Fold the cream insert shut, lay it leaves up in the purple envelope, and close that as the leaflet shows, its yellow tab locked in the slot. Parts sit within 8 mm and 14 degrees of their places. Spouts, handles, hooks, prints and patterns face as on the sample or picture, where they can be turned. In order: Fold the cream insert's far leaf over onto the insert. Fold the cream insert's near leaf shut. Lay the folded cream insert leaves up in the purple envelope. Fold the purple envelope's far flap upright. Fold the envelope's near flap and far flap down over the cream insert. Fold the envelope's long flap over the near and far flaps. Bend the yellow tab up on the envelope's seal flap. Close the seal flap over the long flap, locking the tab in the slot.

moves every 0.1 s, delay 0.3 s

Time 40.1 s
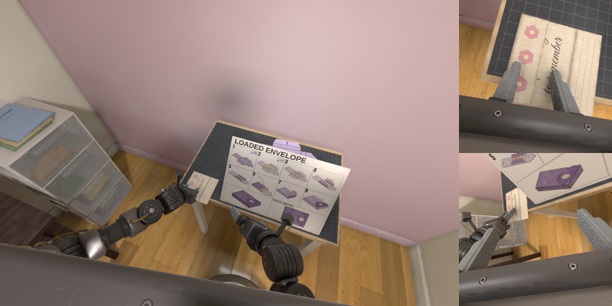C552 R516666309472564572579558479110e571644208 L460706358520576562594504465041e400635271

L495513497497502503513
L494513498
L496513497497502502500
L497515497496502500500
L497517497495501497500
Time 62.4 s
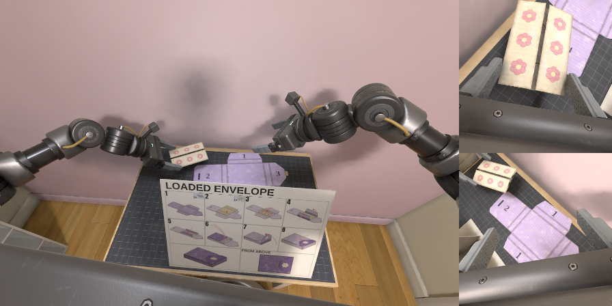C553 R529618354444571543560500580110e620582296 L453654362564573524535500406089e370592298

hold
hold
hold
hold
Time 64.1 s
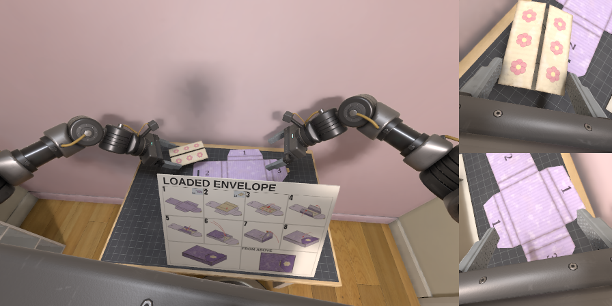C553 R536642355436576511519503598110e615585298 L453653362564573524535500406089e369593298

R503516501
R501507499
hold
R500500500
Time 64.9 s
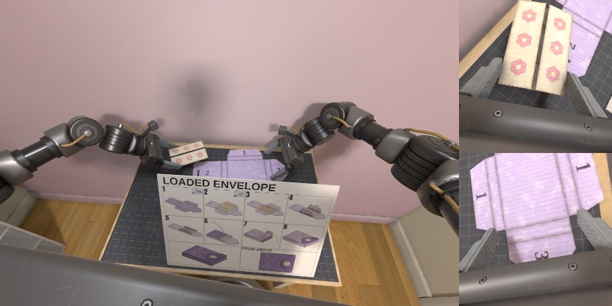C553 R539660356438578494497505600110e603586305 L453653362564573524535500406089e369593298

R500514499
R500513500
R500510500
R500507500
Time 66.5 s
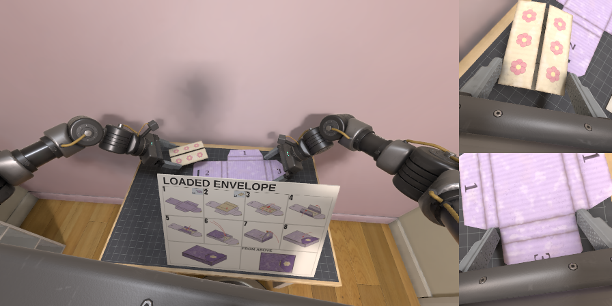C553 R539667354438579498497500600110e605591302 L453653362564573524535500406089e369593298

hold
hold
hold
R500501500500500500497
R500501500500500500496
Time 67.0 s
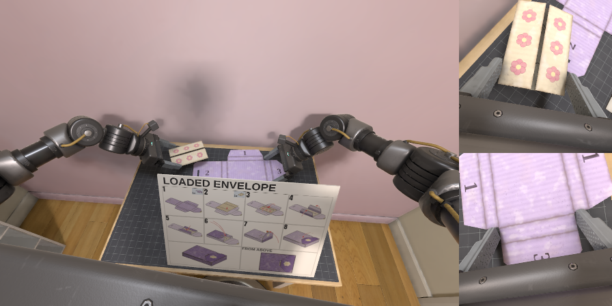C553 R539667354438579499498500600108e606591302 L453653362564573524535500406089e370593298

R500501500500500499508
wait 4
R497501499500499500509 L502498499500501500500
R493501498 L506497498500502500500
R486501497 L517497496500505500500
R481501495 L529498493500508500500
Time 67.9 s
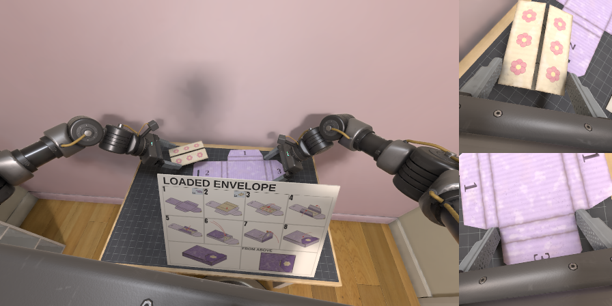C553 R539667354439579499498500600108e606591302 L453653362564573524535500406089e370593298

R479501495500499500500 L540500491500509500500
R481501495 L546502489500509500500
R485501497 L548505488499509500500
R491501498 L547506488500508500500
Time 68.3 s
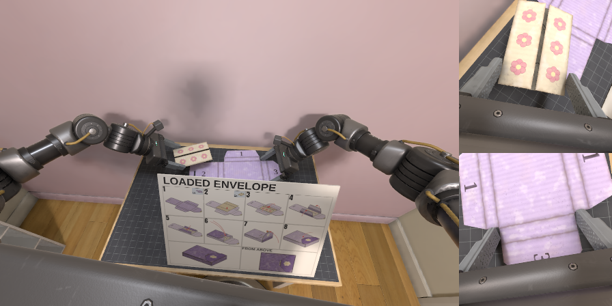C553 R535667353439579498497500600108e604591302 L457652361565573521531500405089e373594301

R496501499 L547507488500508500500
R498501499500500500510 L546509488500508500500
L540510490500509500500
R500501500 L531511492500508500500
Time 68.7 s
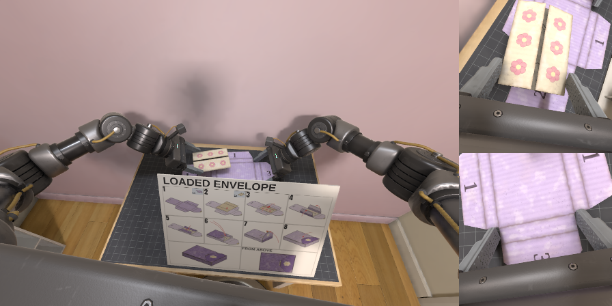C553 R528667351439579497496500600108e601592303 L477653356567573512517500402089e383599308

L519509495500506500500
L509507498500503500500
hold
hold
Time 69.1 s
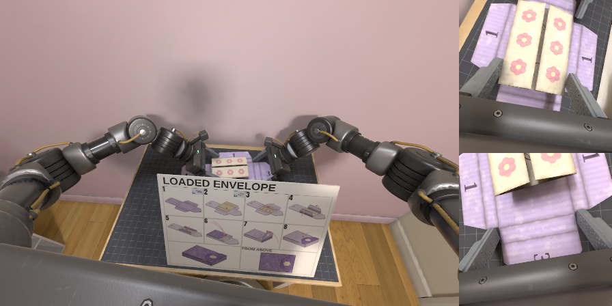C553 R528667351439579497496500600110e601593303 L492657351568573505507500400089e395603314

hold
R500496501 L500503500
R500491500500500500497 L500506500500500501500
R499487501 L502511499
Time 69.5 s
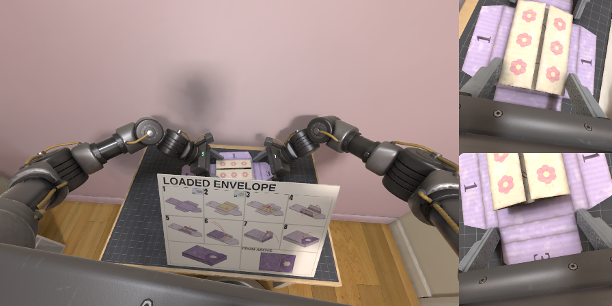C553 R528667351439579497496500600110e601593303 L495659351568573502503500400089e398604314

R499488500 L503513499500500502500
R498492501500501500497 L503514498
R497498500 L502510499
R497504500500501500497 L501507499
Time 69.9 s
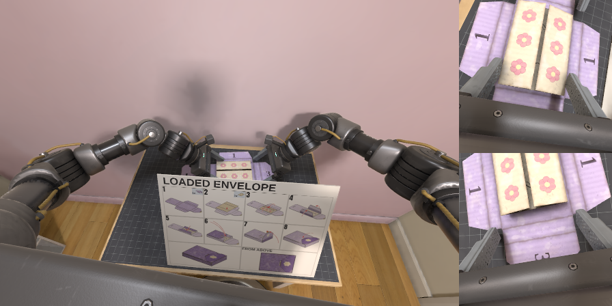C553 R528663351439579498496500600107e602591303 L496662350567574502503500400089e398605314

R497507500 L501503500500499500517
R499507500500500500497
R500505500 L501500500500500500500
R500505500500500500497
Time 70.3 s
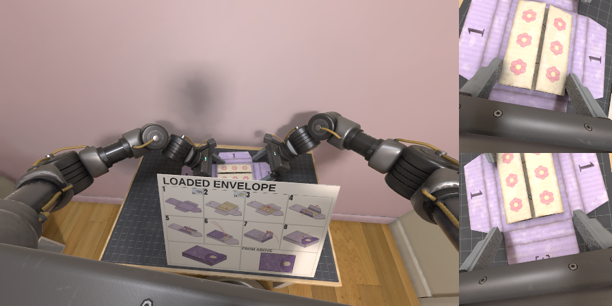C553 R527663351439579498497500600101e602591303 L497666350567575502503500400089e400606314

R500505500
R500506500500500500497
R500506500
R500505500500500500497
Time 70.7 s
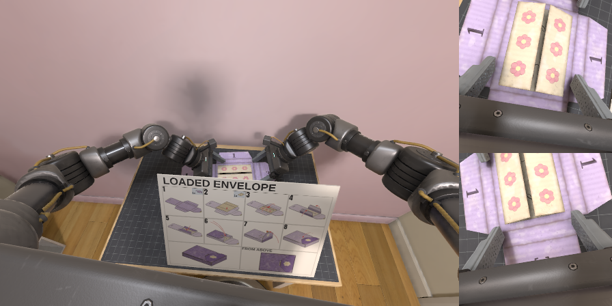C553 R526665351439579498497500600095e601592303 L497666350566575502503500400106e400607314

R500506500
R500506500500500500497
hold
hold
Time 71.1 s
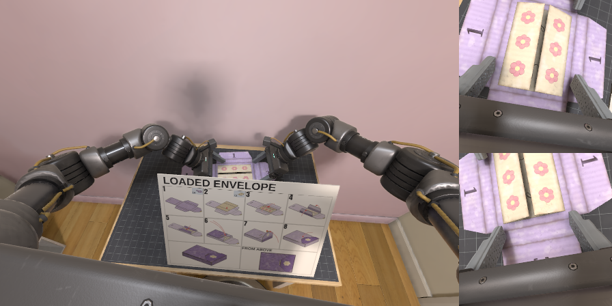C553 R526666352438579498497500600089e600593304 L497666350566575502503500400106e400607314

hold
hold
hold
L500501502
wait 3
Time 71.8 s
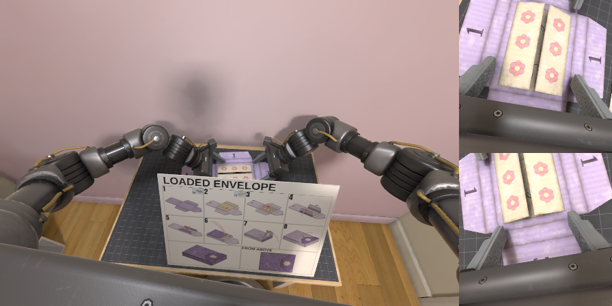C553 R526666352438578498497500600086e600593303 L497666350566575502503500400106e401607314

R500508500 L500495500
R500510500 L500491501
L501489503
L504491506499500501494
L512489514
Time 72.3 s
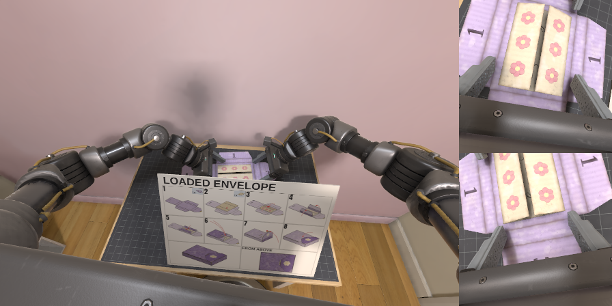C553 R526666352438578498497500600086e600593303 L497666350566575502503500400106e401606314

L520488522498500502476
L521491524498500502500
L519495522498500502477
L516499519499500502500
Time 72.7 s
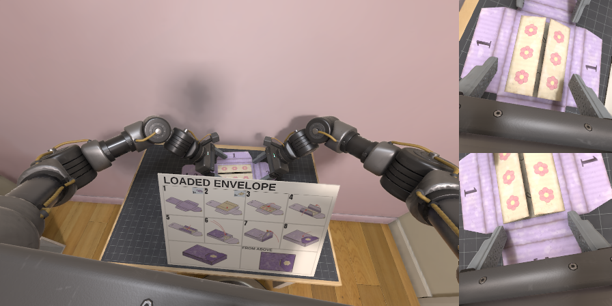C552 R527666352437578498497500600086e600593304 L500660354566575502503500400093e403604318

L518499521499500502484
L521500524499500502500
L524502527499500502500
L524508527499500503500
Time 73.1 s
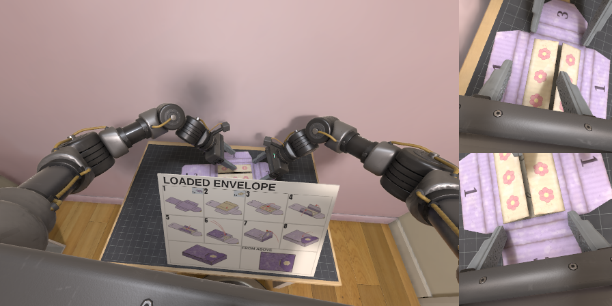C552 R526666352437578498497500600086e600593304 L507658361564577500503498400056e413600325

L522511525499500503500
L515512517499500502500
L507510509
L501507504
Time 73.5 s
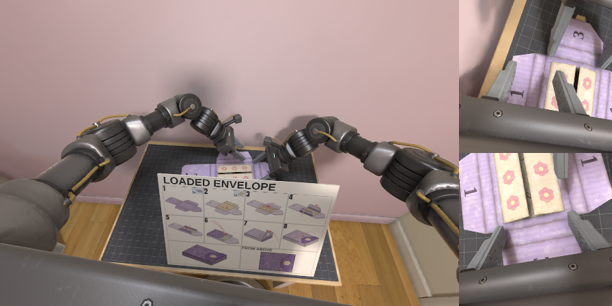C552 R526666352437578498497500600086e600593304 L515659370562579499503496400052e428595330

hold
hold
hold
hold
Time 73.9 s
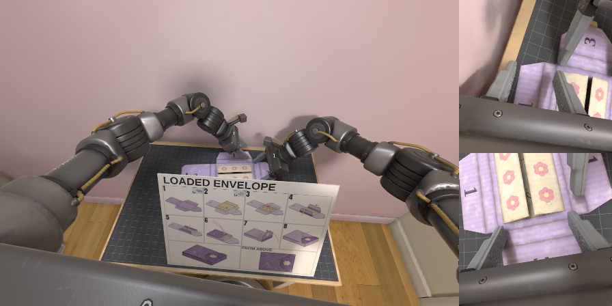C552 R526666352437578498497500600086e600593304 L519662374560580498503496400052e437593332

hold
L500502502
hold
L501502502
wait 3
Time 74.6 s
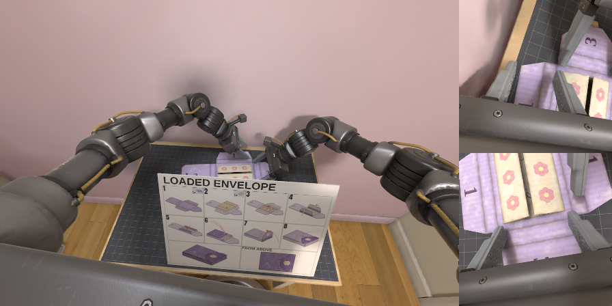C552 R526666352437578498497500600086e600593304 L519663374560580499503496400052e437593332

R500510499 L499505502
R500510498 L499509501
R500510497 L500511501499500501500
R501510496 L500510501
L500507501
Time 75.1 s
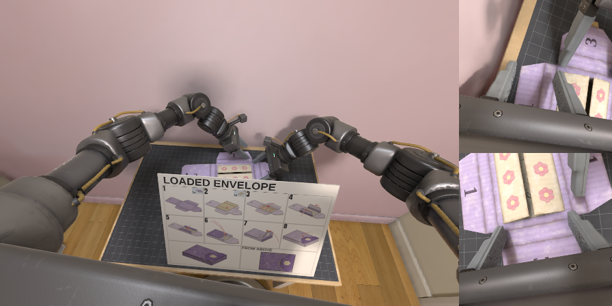C552 R526666352437578498497500600086e600593304 L519663375561580499503496400052e438593332

L500506500
L500504498
L500504496
L500503494
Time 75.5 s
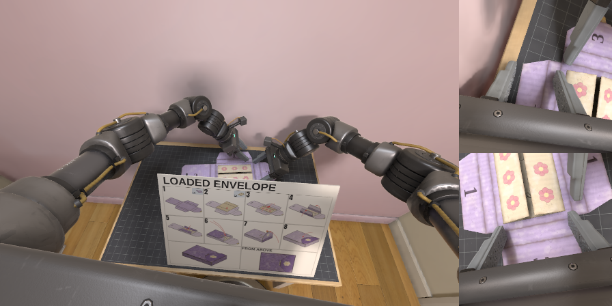C553 R526666352437578498497500600086e601593303 L519666374560580498503495400052e439594331

hold
L501502495
L501500497
L501499498
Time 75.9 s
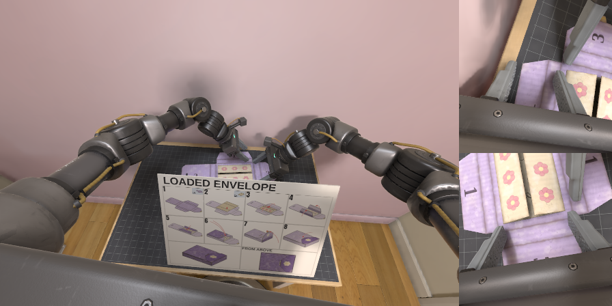C553 R527666352437578498497500600086e601593303 L519666374560580499504496400052e438595331

L501498500
L500498503
L500500505
L500503505
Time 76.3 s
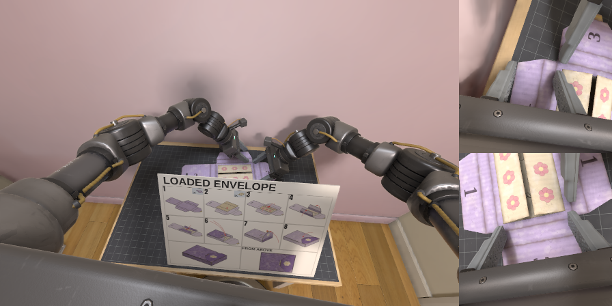C553 R527666352437578498497500600086e601593303 L519666372560580498503496400052e437595330

L500505502
L500504498
L500503496
L500502496
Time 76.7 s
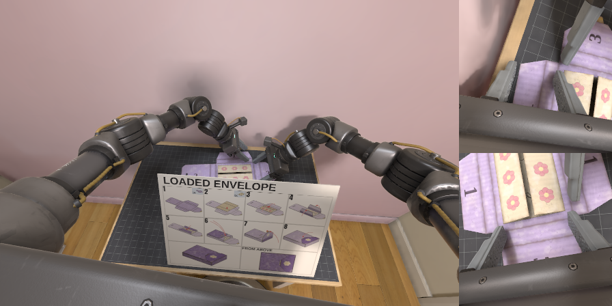C553 R527666352437578498497500600086e601593303 L520666374560580498503495400052e439594331

L500501497
L500498497
L501496498
L501493499
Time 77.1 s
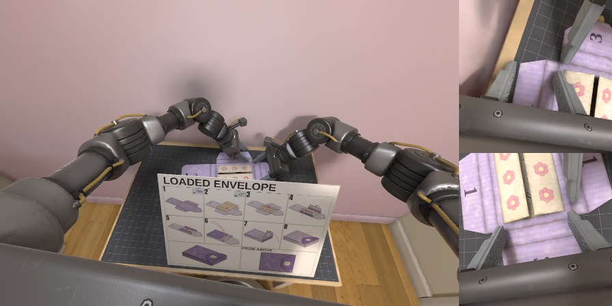C553 R527666352437578498497500600086e601593303 L519666373560580499503496400052e438595330

L500491498
L500490497
L500489497
L501490497
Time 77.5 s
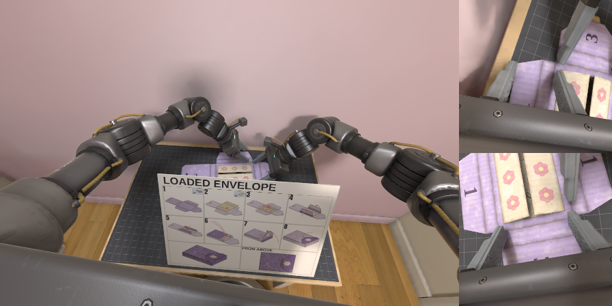C553 R527666352437578498497500600086e601593303 L520665372560580498503495400052e437595331

L500492497
L500496497
hold
hold
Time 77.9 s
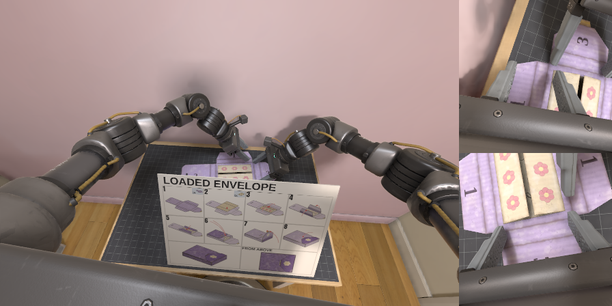C553 R527666352437578498497500600086e601593303 L520661371560580498503495400052e434594331

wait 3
L501500500
hold
hold
L500500500
hold
hold
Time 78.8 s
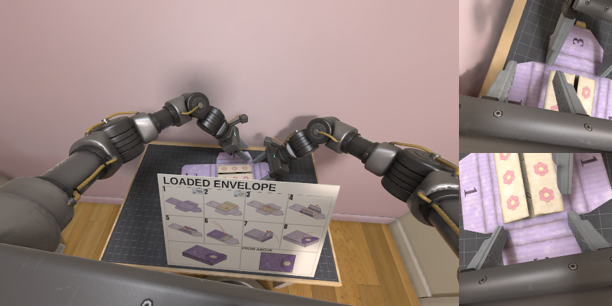C553 R527666352437578498497500600086e601593303 L520659370560580498503495400052e433594331

L500503507
L500505512
L500511513
L500516508
L500517504
L500513501
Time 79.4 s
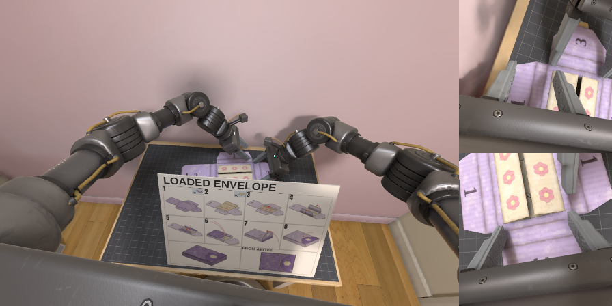C553 R527666352437578498497500600086e601593303 L520660372560580498503495400052e435593332

L500509500
L500506500
L501503498
L501503496
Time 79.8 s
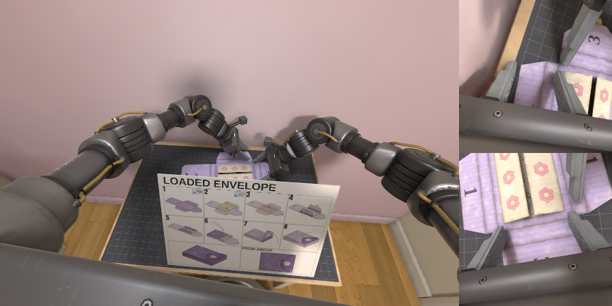C553 R527666352437578498497500600086e601593303 L520665374560580498503495400052e439594331

L501503495
L501502494e498507496
hold
hold
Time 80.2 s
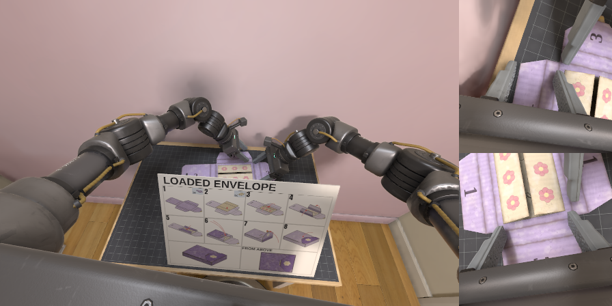C553 R527666352437578498497500600086e601593303 L520666373560580499503496400052e438595331

hold
L501502497
hold
L501501497
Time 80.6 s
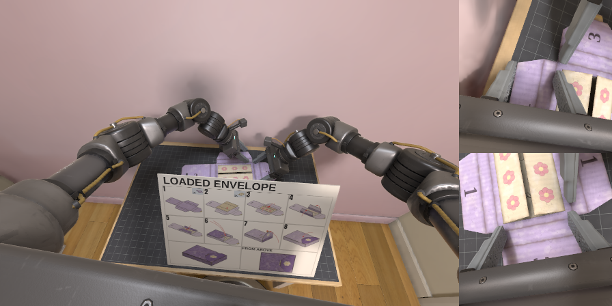C553 R527666351437578498497500600086e601593303 L520666372560580499504496400052e437596330

L501500497
L501498497
L500497497
L500498500
L500501503
L501504504
L500505502
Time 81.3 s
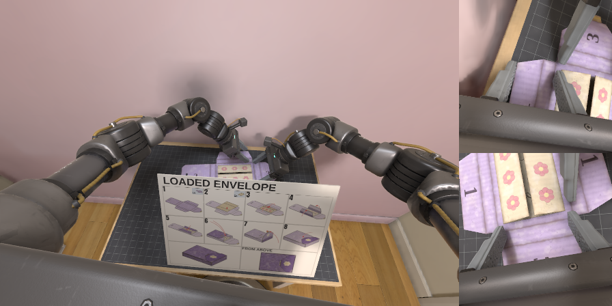C553 R527666351437578498497500600086e601593303 L519665372560580499504496400052e437596330

L500504498
L500502495
L500502494
L500500496
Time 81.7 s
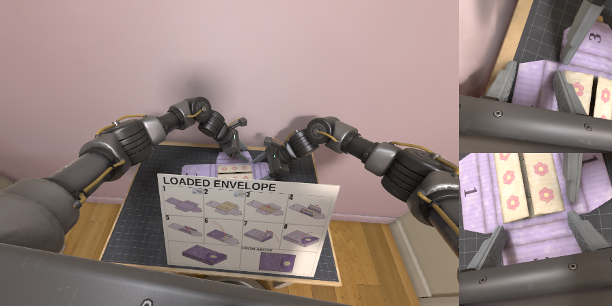C553 R526666352437578498497500600086e601593303 L520666373560580498503495400052e439595330

L500498496
L500495496
L500493496
L500492495
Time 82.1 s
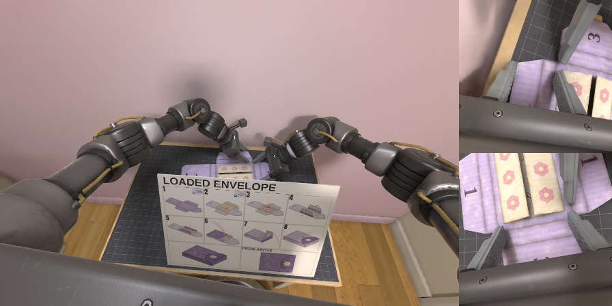C553 R526666351437578498497500600086e601593303 L519666372560580499504496400052e437596330

L500491494
L500490494
L500491493
L500492494
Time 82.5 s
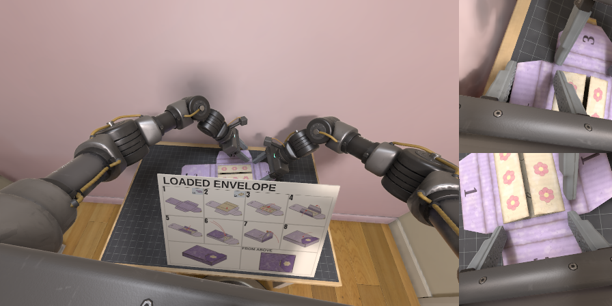C553 R526666351437578498497500600086e601593303 L520663371560580499504496400052e436596330

L500496495
hold
hold
hold
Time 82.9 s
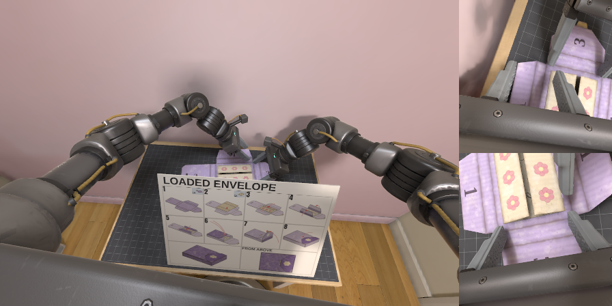C553 R526666351437578498497500600086e601593303 L520660370560580499504496400052e433595330

L500499496
L500496494
L500493492
L500493490
L500496487
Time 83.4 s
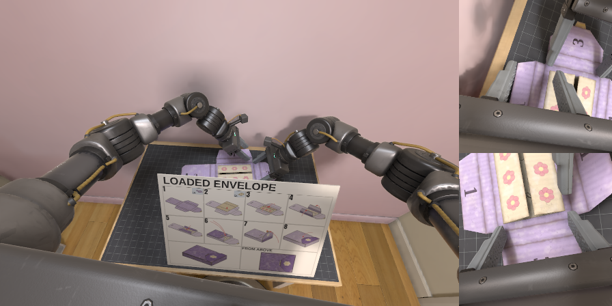C553 R526666351437578498497500600086e601593303 L520659369560580499503496400052e433595330

L501499485
L502502484
L502502484
L501503483
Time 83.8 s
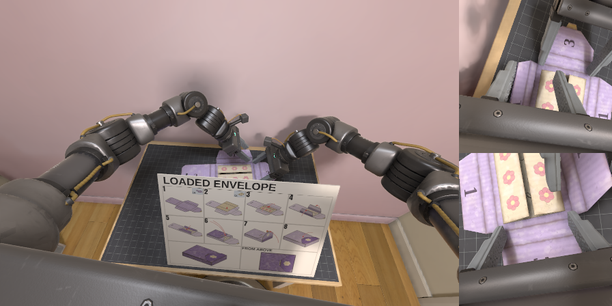C553 R526666351437578498497500600086e601593303 L519656366560580499503496400052e430595330

L501504483
L501506483
L501508484
L501511486
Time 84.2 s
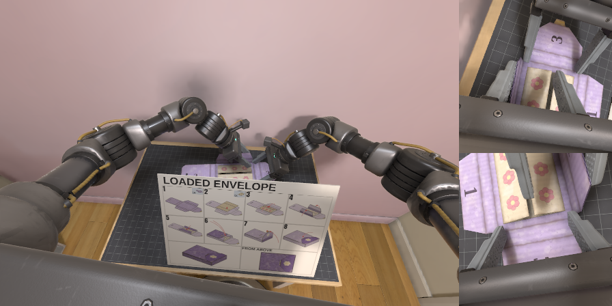C553 R526666352437578498497500600086e601593303 L520656359560580498503495400052e427598328

L501512490
L500512494
L500509498
L500503499
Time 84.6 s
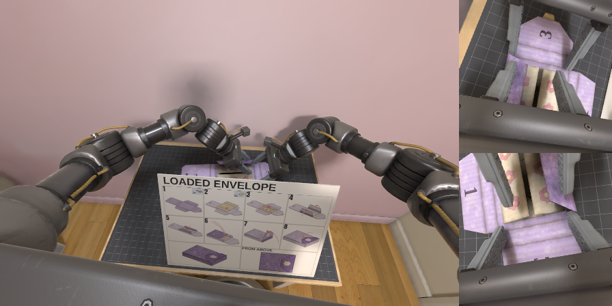C553 R527666351437578498497500600086e601593303 L520658354560580499503496400052e425602326

L500497498
L500488492501500500500
L501482484502500500500
L502483471503500500500
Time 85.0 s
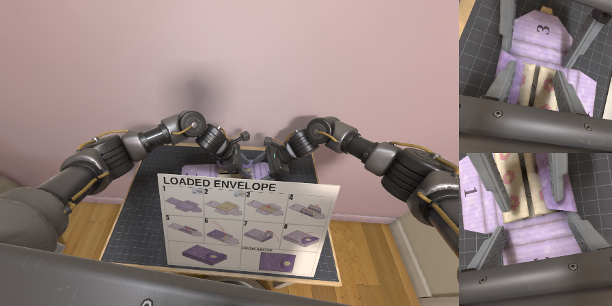C553 R527666352437578498497500600085e601593303 L520662352560580498503496400052e425603325

L502491462503500500500
L502502458503500500500e492518485
L502511462503500500500
L502517472503500500500
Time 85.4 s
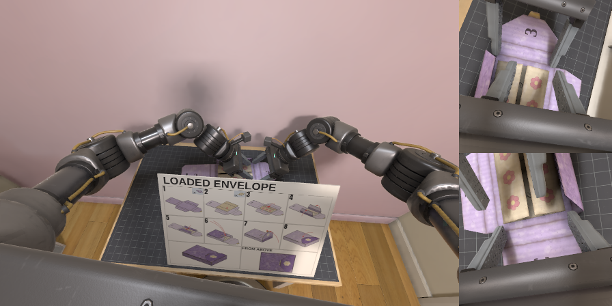C553 R527666351437578498497500600085e601593303 L520656346560580501503498400052e422603324

L501518483
L501514492501501500500
L500510498
hold
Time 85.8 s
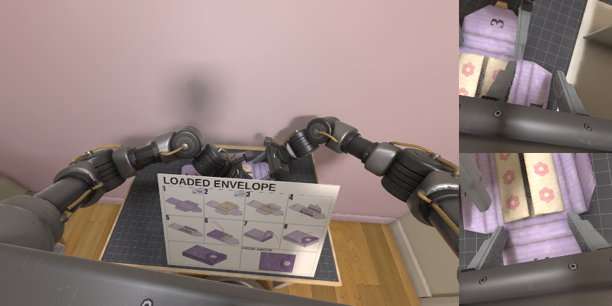C553 R527666352437578498497500600085e601593303 L521658332560580504504502400052e419610318

hold
hold
hold
hold
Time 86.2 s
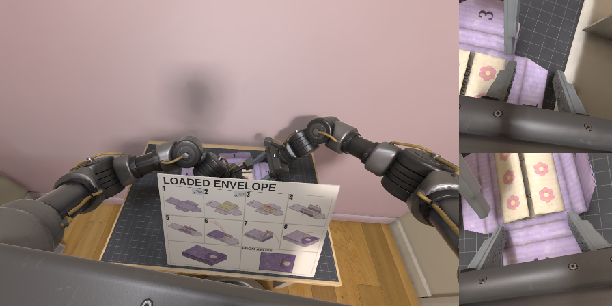C553 R526666351437578498497500600085e601593303 L521663329560580505503504400052e418613316

L501506501
L501511502501499500500
L501512501
L500509501
L500505503
L500502505
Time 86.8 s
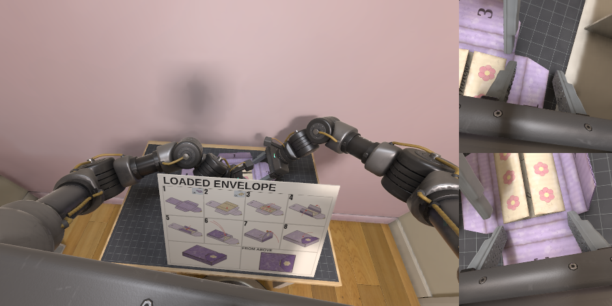C553 R526666351437578498497500600085e601593303 L521665329560580505503504400052e418614315

L500502507
L500502508
L500501506
L500499505
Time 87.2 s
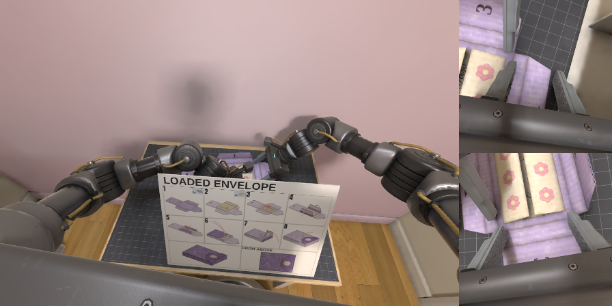C552 R527666352437578498497500600086e601593303 L521667329560580506504504400052e418615314

L500498505
L500496504
L500497501
L500500499
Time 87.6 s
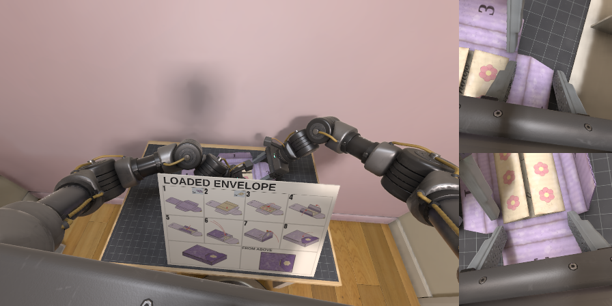C552 R527666352437578498497500600086e601593303 L521666330560580505503504400052e418614315

L500504498
L501506499
L500504503
L500502506
